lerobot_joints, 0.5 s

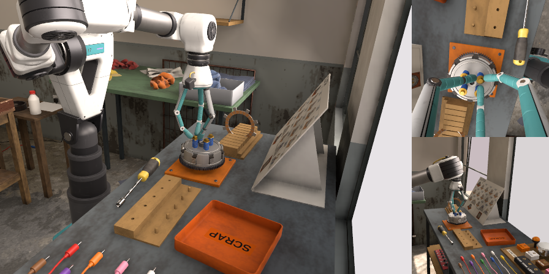R joints 120 31 -102 123 109 -80 -74, 473 -28 117, 0 0 -100, -95 31 0, 17, tips 0 -15 200, 13 7 199, -13 8 199. Torso joints 291. Base. Camera 848 -803 482, -37 84 -40, 91 42 4
{"j1.pos": 120.3, "j2.pos": 31.1, "j3.pos": -101.9, "j4.pos": 123.1, "j5.pos": 109.2, "j6.pos": -80.0, "j7.pos": -74.0, "grip.pos": 10, "thumb_x.pos": 0.0, "thumb_y.pos": -15.0, "thumb_z.pos": 199.6, "index_x.pos": 12.7, "index_y.pos": 7.0, "index_z.pos": 199.3, "middle_x.pos": -12.6, "middle_y.pos": 7.7, "middle_z.pos": 199.4, "t1.pos": 290.8, "forward.pos": 0.0, "left.pos": 0.0, "turn_left.pos": 0.0}

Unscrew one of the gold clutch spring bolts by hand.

{"j1.pos": 127.9, "j2.pos": 28.7, "j3.pos": -109.9, "j4.pos": 122.6, "j5.pos": 113.5, "j6.pos": -73.2, "j7.pos": 2.3, "grip.pos": 10, "thumb_x.pos": 0.0, "thumb_y.pos": -14.9, "thumb_z.pos": 199.8, "index_x.pos": 12.8, "index_y.pos": 7.1, "index_z.pos": 199.2, "middle_x.pos": -12.7, "middle_y.pos": 7.7, "middle_z.pos": 199.6, "t1.pos": 290.3, "forward.pos": 0.0, "left.pos": 0.2, "turn_left.pos": 0.0}
